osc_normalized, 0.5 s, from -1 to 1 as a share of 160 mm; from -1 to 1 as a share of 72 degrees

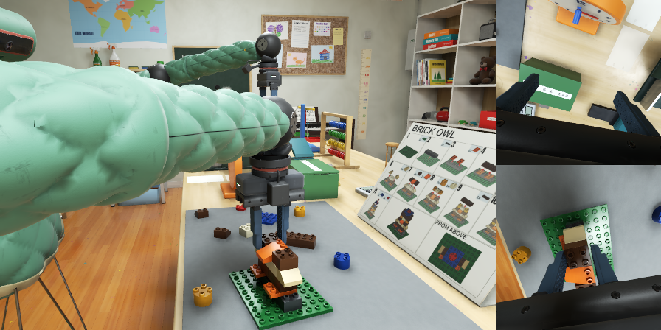R 624 -364 97, 0 0 -100, 100 8 0, 37. L 824 251 295, 0 0 -100, 0 100 0, 110. Camera 445 -894 358, 25 94 -22, 97 -26 -1

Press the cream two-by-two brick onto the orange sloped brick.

[-0.001, 0.009, 0.170, 0.000, 0.000, 0.000, 0.18, 0.000, -0.001, 0.000, 0.000, 0.000, 0.000, -1.00]
